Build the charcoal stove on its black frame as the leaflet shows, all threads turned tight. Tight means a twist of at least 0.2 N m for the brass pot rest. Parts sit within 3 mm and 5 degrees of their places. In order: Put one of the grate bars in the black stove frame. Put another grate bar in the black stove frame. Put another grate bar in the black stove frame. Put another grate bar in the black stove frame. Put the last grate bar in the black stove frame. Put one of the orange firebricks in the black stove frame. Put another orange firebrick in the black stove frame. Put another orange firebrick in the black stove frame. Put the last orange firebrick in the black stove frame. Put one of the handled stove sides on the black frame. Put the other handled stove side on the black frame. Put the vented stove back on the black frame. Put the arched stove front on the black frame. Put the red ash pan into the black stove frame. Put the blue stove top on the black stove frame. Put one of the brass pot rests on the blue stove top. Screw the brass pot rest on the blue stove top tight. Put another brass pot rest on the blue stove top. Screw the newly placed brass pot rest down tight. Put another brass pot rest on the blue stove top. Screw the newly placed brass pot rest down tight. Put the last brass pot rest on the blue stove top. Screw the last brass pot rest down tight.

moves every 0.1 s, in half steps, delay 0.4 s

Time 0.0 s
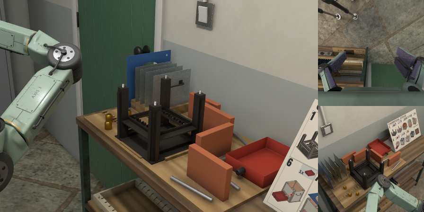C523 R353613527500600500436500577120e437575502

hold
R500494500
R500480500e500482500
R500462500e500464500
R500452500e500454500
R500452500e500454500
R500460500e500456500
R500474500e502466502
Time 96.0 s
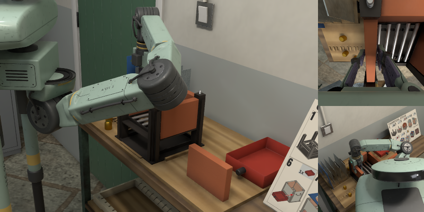C523 R493608538500600500560500420032e505570452

R500456500
R500478500
hold
hold
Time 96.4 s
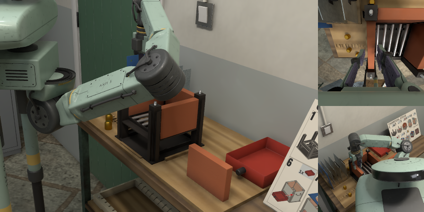C523 R493593538500600500559500420032e503564454

hold
B498502500
B494509500
B488517499
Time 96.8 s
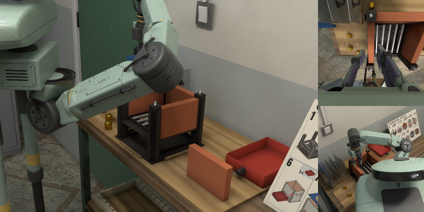C523 R493587538500600500560500420032e502561455

B483525499
B477532499
B474537499
B473538499
B475537499
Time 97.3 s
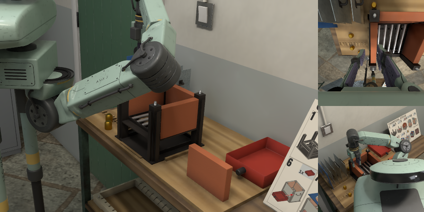C523 R491587541500600500559500420032e500561459

B477534499
B481528499
B486520499
B492511500
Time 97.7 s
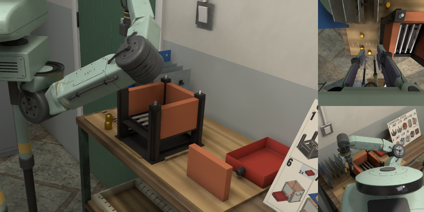C523 R480587555500600500559500419032e489561473

hold
hold
hold
hold
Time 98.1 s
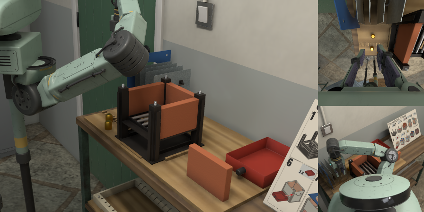C523 R472587567500600500559500419032e481561484

hold
R515502479500508500510
R533504454502520500500
R551506428504528498500
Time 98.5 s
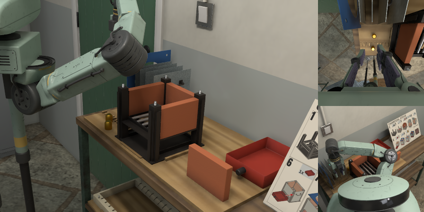C523 R471587568500600500559500419032e480561485

R559506416504534498500
R564506410502536498500e450514417
R564504410502536498500e439500424
R564504408502538498500e441506430
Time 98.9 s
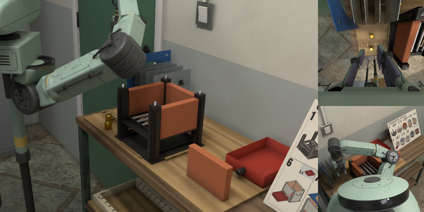C523 R475587563500600500553500415035e479562480

R562504410504538500500e450512441
R564506410502536500500e441496450
R566504407502536498500e441490456
R562504408502536498500
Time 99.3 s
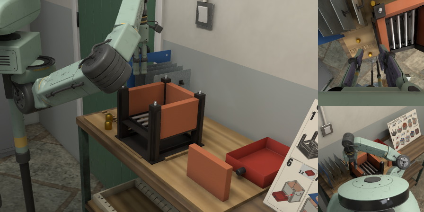C523 R488589545502600503531502405042e469566464

R564506408502536500500
R564508408500536502500
R562508410500536502500
R560510406498538502500
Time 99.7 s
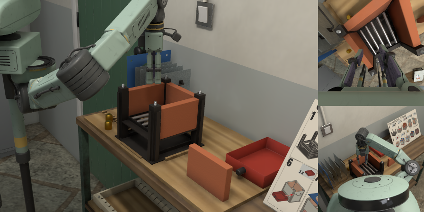C523 R501590526503600505504504400042e457566452

R558514404498538502500
R556516404496538502500
R552518408496538502500
R548520409496538502500
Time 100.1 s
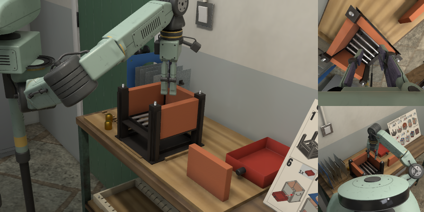C523 R514591507503600505478506403042e452568448

R544524413496538500500
R542528411496538500500
R538532415496538502500
R535540421496536502500
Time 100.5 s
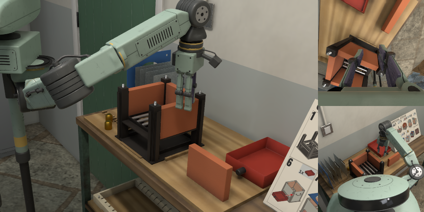C523 R526594486501600504452504413042e451569446

R530546432496530500500
R519542457496520498500
R509534481498510498500e501522492
R504518496
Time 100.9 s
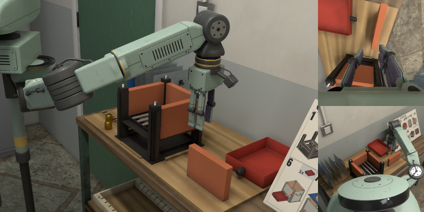C523 R534600467500600502430501429042e452571446

R502508500
hold
hold
hold
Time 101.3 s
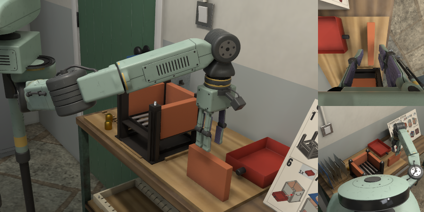C523 R538609457500600500419500441042e453575445

hold
hold
R498522502
R498546502
R498560502500502502500
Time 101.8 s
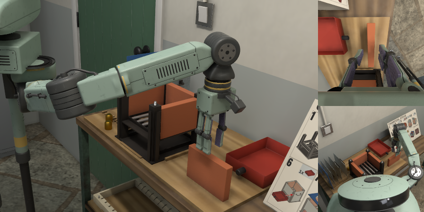C523 R539610457500600500419500441042e453576445

R500560502
R500548500
R500532500
R498516500
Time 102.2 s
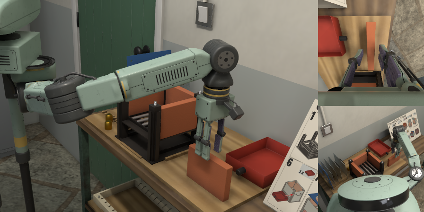C523 R538616457500600500419500441042e452578444

hold
R500500500
R502500500500500500460
R500500500500500500460
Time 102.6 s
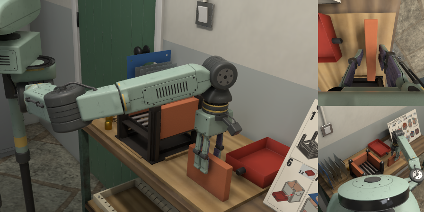C523 R538625457499600500419500442042e452583442

R500500500500500500460
hold
hold
hold
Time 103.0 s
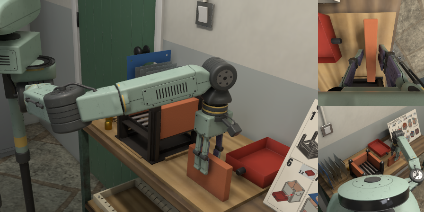C523 R538625457500600500419500442037e452583442

hold
hold
hold
hold
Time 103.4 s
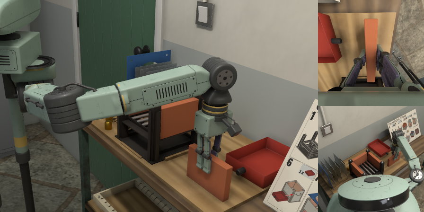C523 R538625457500600500419500442022e452583442

R500474500
R498452500
R486440501
R470444500500498498500
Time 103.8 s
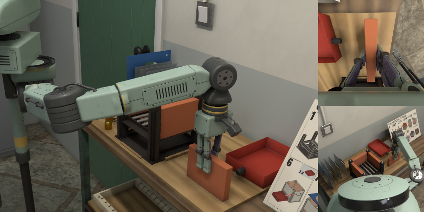C523 R538625457500600500419500442021e452583442

R444458502500496500500
R420472505500496500500e428480473
R407470514502496500500e414466476
R403460523502496500500e415462484
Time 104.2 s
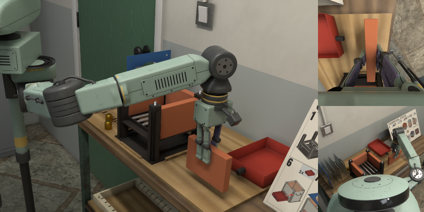C523 R536617458500600500419500442021e451580442

R404462534500496502500
R403472543498496504500
R403480555
R410484562500498504500
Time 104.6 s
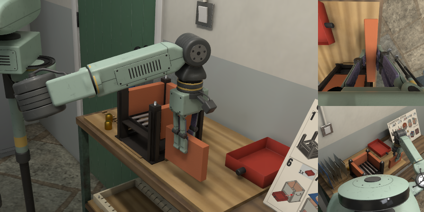C523 R520610459501600500420501439021e437574438

R419484574
R427482583e476488502
R438478588502498502500e496492502
R448478594502496500500e516498503
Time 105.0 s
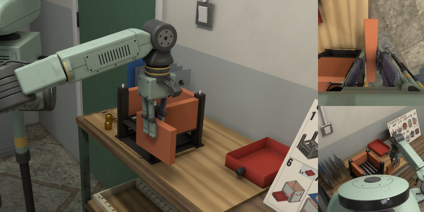C523 R500605469500600499422499438021e422570435

R460486591e526494506
R473496580e536498506
R488506559502500500500e534502504
R500514532
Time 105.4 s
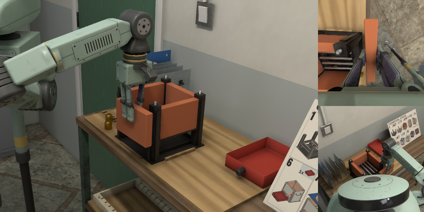C523 R485602486499600499423499437021e415567436

R503510514
R500502506
hold
hold
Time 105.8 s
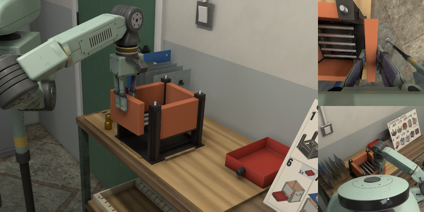C523 R480603501500600499423499436021e422566437

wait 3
R508504505
R515510511500498500500
R517508511
R513502507
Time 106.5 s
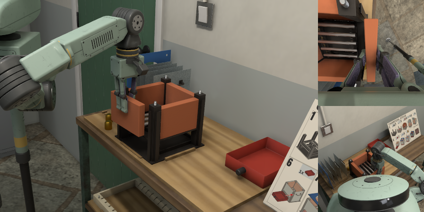C523 R480604502500600500423500436021e423567437

R510498505500506498500
R508496505500510498500
R506494506500508500500
R506496506500506500500
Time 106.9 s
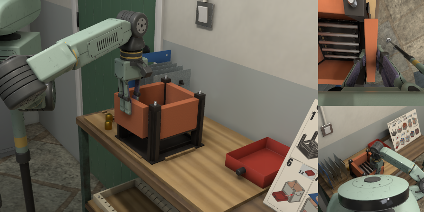C523 R483606504499600500424499435021e426567438

hold
R500496502
hold
hold
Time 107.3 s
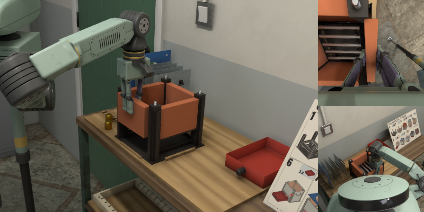C523 R485606505499600500420500439021e427565439

R509496507
R517496513
R517502513
R511506507
R504502504
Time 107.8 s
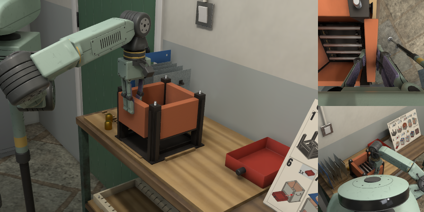C523 R485606505500600500420500440021e427565439

hold
hold
R500496500
R500500500500500500510
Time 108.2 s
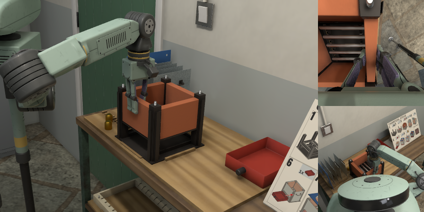C523 R488607508499600500420499440021e431564440

hold
hold
hold
hold
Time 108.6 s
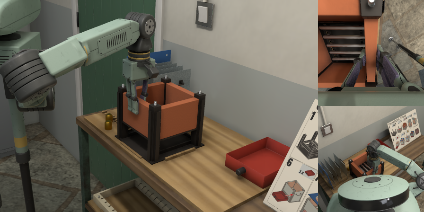C523 R489608508500600500420500440022e431564441

hold
R500472500e508500501
R500442500e522508503
R502426504500496500500e525498508
R505428512500492500484e521484517
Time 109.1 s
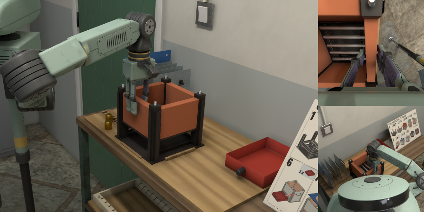C523 R489608508500600500420500440032e431564441

R510448525502482498500
R515468539504472496500
R519488547504466494500
R519496551504464494500
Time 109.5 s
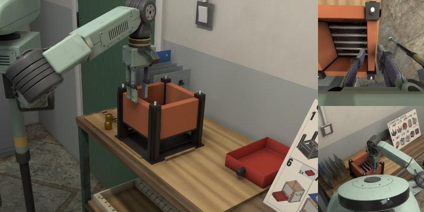C523 R489596508500600500421500439032e434564441

R522498555504460494500
R522498553503462492500
R522496555503462492500
R520492553501462492500
